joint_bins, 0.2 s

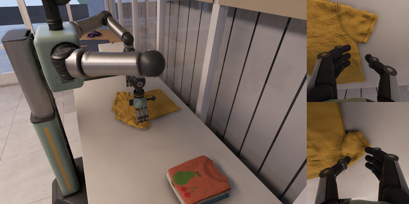R joints 102 43 -122 130 -68 -9 -96, 379 -210 64, 0 -4 -100, -1 -100 4, 36, tips 0 -27 145, 23 26 146, 0 26 146, -23 26 146. L joints 102 35 -113 118 -70 3 66, 442 150 104, -2 -2 -100, 26 97 -3, 36, tips 0 28 145, 23 -26 146, 0 -26 146, -23 -26 146. Torso joints 739. Base. Camera 87 -1040 754, 34 76 -55, 91 -41 1

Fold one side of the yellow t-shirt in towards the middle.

129 131 128 126 128 129 123 72 128 128 128 128 128 128 128 128 128 128 128 128 127 117 134 104 124 138 148 73 128 128 128 128 128 128 128 128 128 128 128 128 128 128 128 128
